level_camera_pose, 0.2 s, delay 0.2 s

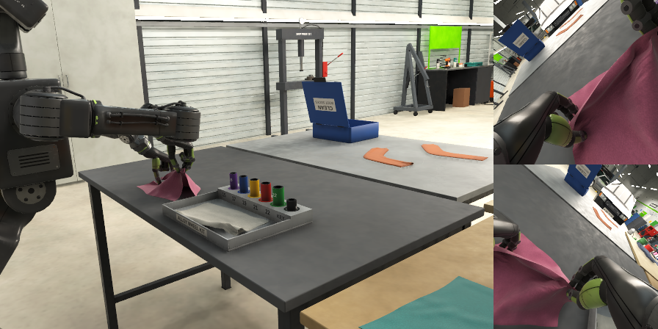R -238 343 1414, 1 100 1, 83 -1 56, 0, tips 19 38 125, 21 54 124, 4 52 123, -10 40 66, -21 39 59. L -334 421 1571, 2 100 1, -87 2 -50, 26, tips 16 -27 127, 23 -69 127, 3 -67 127, -10 -40 66, -21 -39 60. Base. Camera 439, -1 23 97, 100 5 0
R440586604501600501583499556000t500500500i500500500m500500500r500500500l500500500 L417605643502600501413502450026t500500500i500500500m500500500r500500500l500500500 B500500500

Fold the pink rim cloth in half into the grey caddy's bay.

R441586604501600500583499556000t500504499i500495498m500498499 L417607643503600501413503450000t503478495i498519496m501517495r500500499l500500499
